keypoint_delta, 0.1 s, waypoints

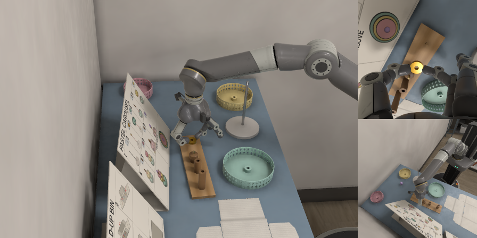R 65 1174 1407, 0 100 0, 84 0 54, 26, tips 0 -27 158, 30 102 173, 0 22 160, -30 104 172. Base. Camera 1245, 1 61 79, 100 -1 0

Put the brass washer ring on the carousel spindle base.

R500499500513501508488501493t500507497i500497502m500490496r500496502 B499500500
